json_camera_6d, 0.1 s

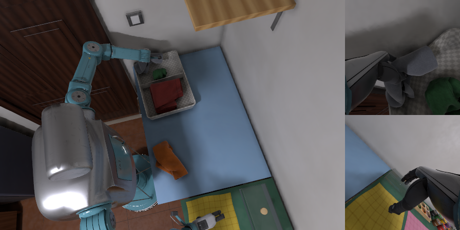R 171 463 941, 33 26 91, 89 -41 -21, 80, tips 15 -1 124, 21 94 126, 4 94 125. L -160 -364 1396, 7 35 93, 27 89 -36, 0, tips 19 -49 122, 21 -73 124, 0 -55 129. Base. Camera 2044, -7 -37 -93
{"right": {"position": [0.171, 0.463, 0.941], "rotation": [-0.318, -0.873, 0.370, 0.888, -0.411, -0.207], "gripper": 0.080, "thumb": [0.015, -0.001, 0.124], "index": [0.021, 0.094, 0.126], "middle": [0.004, 0.094, 0.125]}, "left": {"position": [-0.160, -0.364, 1.396], "rotation": [0.959, -0.280, 0.035, 0.273, 0.892, -0.360], "gripper": 0.000, "thumb": [0.019, -0.049, 0.122], "index": [0.021, -0.073, 0.124], "middle": [0.000, -0.055, 0.129]}, "base": [0.000, 0.000, 0.000]}

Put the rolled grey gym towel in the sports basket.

{"right": {"position": [0.171, 0.463, 0.941], "rotation": [-0.318, -0.873, 0.370, 0.888, -0.411, -0.207], "gripper": 0.081, "thumb": [0.015, -0.001, 0.124], "index": [0.021, 0.094, 0.126], "middle": [0.004, 0.094, 0.125]}, "left": {"position": [-0.148, -0.368, 1.401], "rotation": [0.957, -0.288, 0.037, 0.283, 0.893, -0.351], "gripper": 0.000, "thumb": [0.019, -0.066, 0.113], "index": [0.021, -0.069, 0.124], "middle": [0.005, -0.038, 0.120]}, "base": [0.000, 0.000, 0.000]}
